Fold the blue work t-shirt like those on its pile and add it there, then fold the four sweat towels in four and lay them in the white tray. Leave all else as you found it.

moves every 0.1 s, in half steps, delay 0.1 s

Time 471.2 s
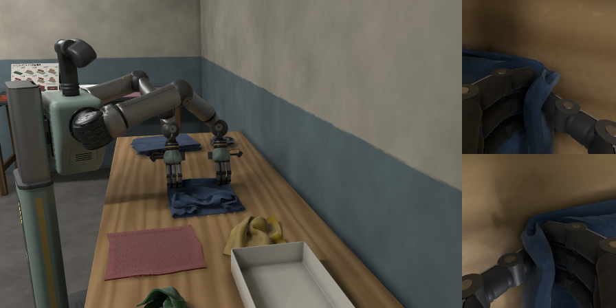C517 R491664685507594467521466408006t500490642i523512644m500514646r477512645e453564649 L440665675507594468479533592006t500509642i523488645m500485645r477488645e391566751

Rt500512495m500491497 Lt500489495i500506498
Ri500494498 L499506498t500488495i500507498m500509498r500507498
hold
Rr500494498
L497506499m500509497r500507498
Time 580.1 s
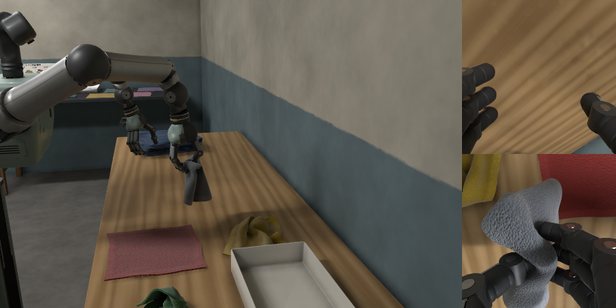C517 R470609571513599503403514478009t500491642i523508644m500517647r477511645e417526510 L413625682533594507556474579078t500549645i523452647m500452647r477453647e344536729

B516439500
B517435499
B518433499
B518433500
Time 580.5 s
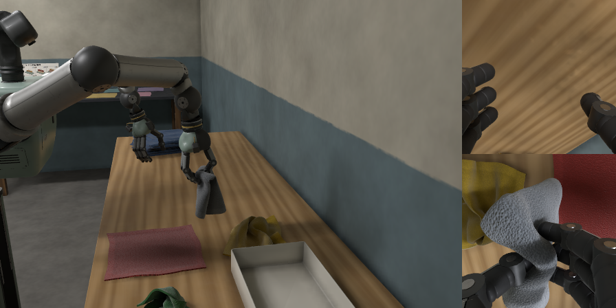C517 R482609546513599503403514479009t500491642i523508644m500517647r477511645e430526485 L426625657533594507556474579078t500549645i523452647m500452647r477453647e357536705

B517434500
B517436500
B516439499
B515442499
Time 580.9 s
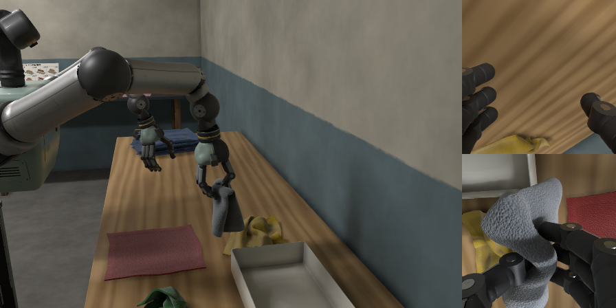C517 R496610519513599504403514479009t500491642i523508644m500517647r477511645e443526458 L439624629533594508556474578078t500549645i523452647m500452647r477453647e371536678

B514447499
B513453500
B510461500
B508468500
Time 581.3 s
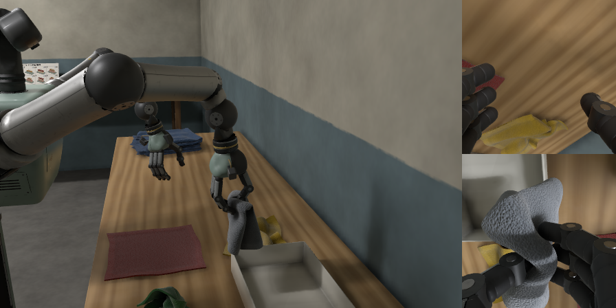C517 R507610496513599504403514479009t500491642i523508644m500517647r477511645e454526436 L451624607533594508556474578078t500549645i523452647m500452647r477453647e382536656

B506477500
B504485500
B502493500
hold
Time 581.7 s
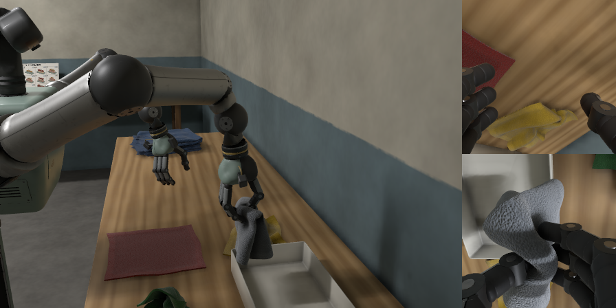C517 R512610486513599504403514479009t500491642i523508644m500517647r477511645e459526426 L456624597533594508556474578078t500549645i523452647m500452647r477453647e387536646

R497498502
hold
hold
hold
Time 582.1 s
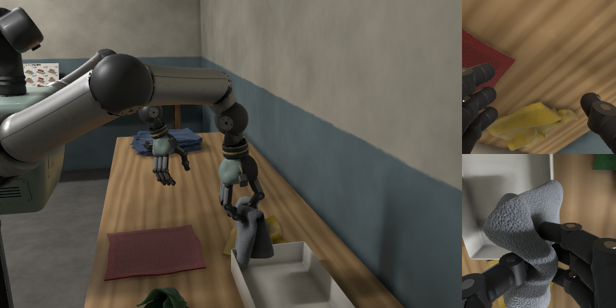C517 R512609487513599503403514479009t500491642i523508644m500517647r477511645e459526425 L456625597533594507556474578078t500549645i523452647m500452647r477453647e387536645

hold
hold
hold
hold
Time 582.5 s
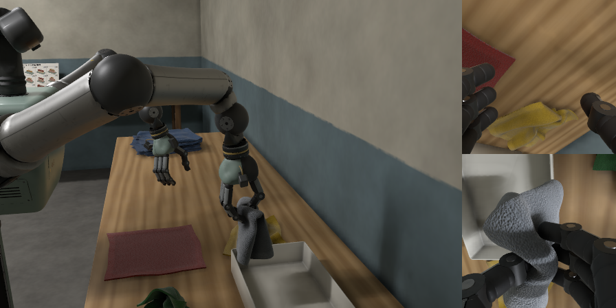C517 R512609486513599503403514479009t500491642i523508644m500517647r477511645e459526425 L456625597533594507556474578078t500549645i523452647m500452647r477453647e387536645

hold
hold
hold
hold
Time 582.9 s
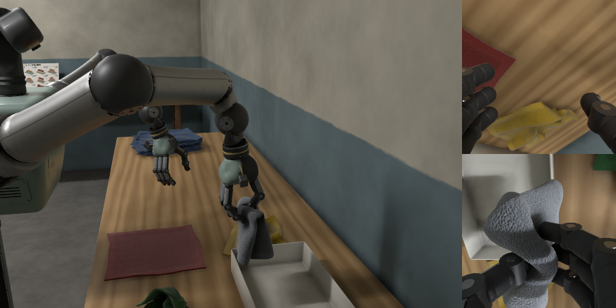C517 R512609486513599503403514479009t500491642i523508644m500517647r477511645e459526425 L456625597533594508556474578078t500549645i523452647m500452647r477453647e387536645

hold
hold
hold
hold
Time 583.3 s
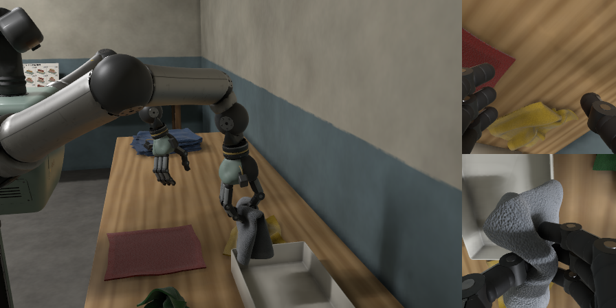C517 R512609486513599503403514479009t500491642i523508644m500517647r477511645e459526425 L456624597533594508556474578078t500549645i523452647m500452647r477453647e387536645

hold
hold
hold
hold
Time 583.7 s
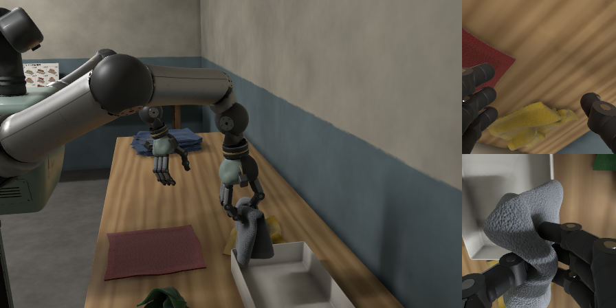C517 R512609486513599503403514479009t500491642i523508644m500517647r477511645e459526425 L456624597533594508556474578078t500549645i523452647m500452647r477453647e387536645

hold
hold
hold
hold
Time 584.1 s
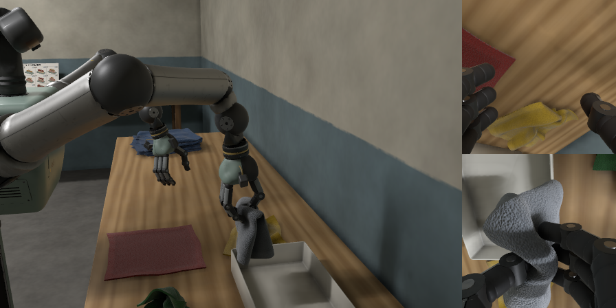C517 R512609486513599503403514479009t500491642i523508644m500517647r477511645e459526425 L456624597533594508556474578078t500549645i523452647m500452647r477453647e387536645

hold
hold
hold
hold
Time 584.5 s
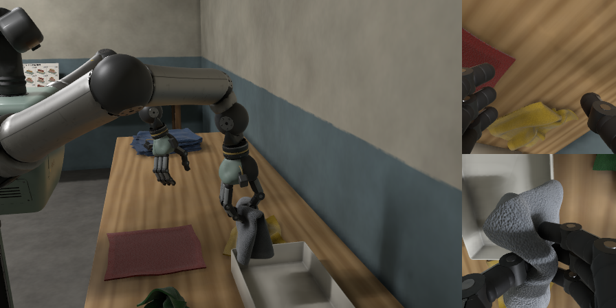C517 R512609486513599503403514479009t500491642i523508644m500517647r477511645e459526425 L456624597533594508556474578078t500549645i523452647m500452647r477453647e387536645

hold
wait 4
R500500493
R503500486
R507500478
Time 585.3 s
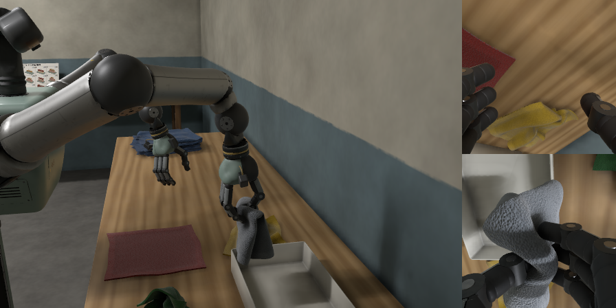C517 R512609486513599503403514479009t500491642i523508644m500517647r477511645e459526425 L456625597533594508556474578078t500549645i523452647m500452647r477453647e387536645

R509500473
R510500465
R514500460499502503500
R515500457
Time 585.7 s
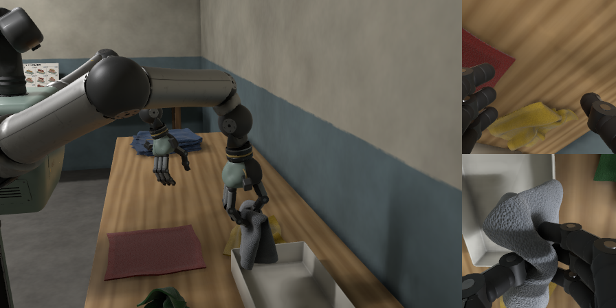C517 R514610480513599503403514479009t500491642i523508644m500517647r477511645e458527422 L456625597533594507556474578078t500549645i523452647m500452647r477453647e387536645

R515500457
R514502455498500501500m500488496
R514504452
R516508451i500497499
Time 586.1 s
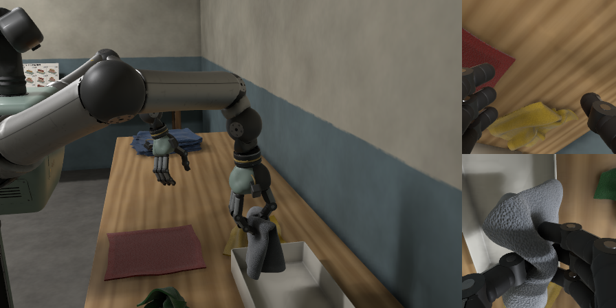C517 R518610471512599503403512479009t500491642i523508644m500517647r477511645e457528418 L456624597533594508556474578078t500549645i523452647m500452647r477453647e387536645

R518514450
R515516457
R512518466499502503500e500504496
R506520477
